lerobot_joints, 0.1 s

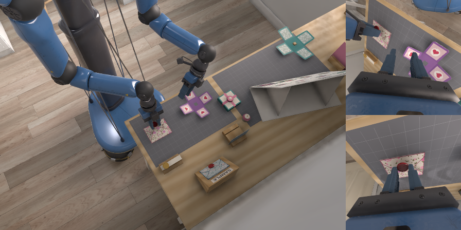R joints -31 -8 99 -13 -79 50, 403 -80 39, 29 -9 -95, 30 95 0, 26. L joints 0 -2 100 32 -97 2, 420 101 101, -1 -53 -85, 3 85 -53, 37. Torso joints 806. Base. Camera 740 -375 1181, -25 31 -92, 75 67 2
{"right_j1.pos": -31.1, "right_j2.pos": -8.4, "right_j3.pos": 99.0, "right_j4.pos": -13.4, "right_j5.pos": -78.9, "right_j6.pos": 49.6, "right_grip.pos": 27, "left_j1.pos": 0.4, "left_j2.pos": -2.2, "left_j3.pos": 99.7, "left_j4.pos": 32.1, "left_j5.pos": -97.3, "left_j6.pos": 2.1, "left_grip.pos": 39, "t1.pos": 805.7, "forward.pos": 0.0, "left.pos": 0.0, "turn_left.pos": 0.0}

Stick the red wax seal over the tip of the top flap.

{"right_j1.pos": -31.4, "right_j2.pos": -8.5, "right_j3.pos": 98.4, "right_j4.pos": -14.2, "right_j5.pos": -77.9, "right_j6.pos": 50.5, "right_grip.pos": 18, "left_j1.pos": 0.4, "left_j2.pos": -2.2, "left_j3.pos": 99.8, "left_j4.pos": 32.1, "left_j5.pos": -97.3, "left_j6.pos": 2.1, "left_grip.pos": 39, "t1.pos": 805.7, "forward.pos": 0.0, "left.pos": 0.0, "turn_left.pos": 0.0}
